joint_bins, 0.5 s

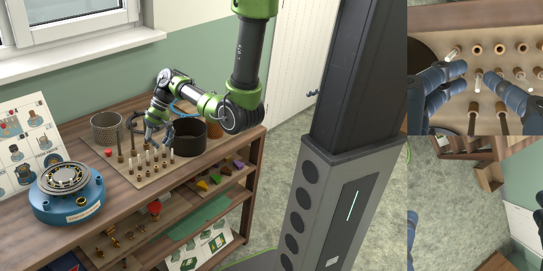R joints -2 -52 139 0 -94 -1, 212 -216 226, 55 3 -84, 84 5 55, 126, tips 0 -75 146, 12 74 147, -12 74 147. L joints 11 -6 94 -36 -90 -93, 394 338 115, -5 -8 -100, -15 99 -8, 17, tips 0 17 145, 12 -17 146, -12 -16 146. Torso joints 806. Base. Camera -645 700 909, 73 -38 -57, -43 -90 3

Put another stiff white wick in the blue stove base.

128 128 128 128 128 128 255 128 128 128 128 128 128 128 128 128 114 132 109 128 131 149 35 128 128 128 128 128 128 128 128 128 128 128 128 128
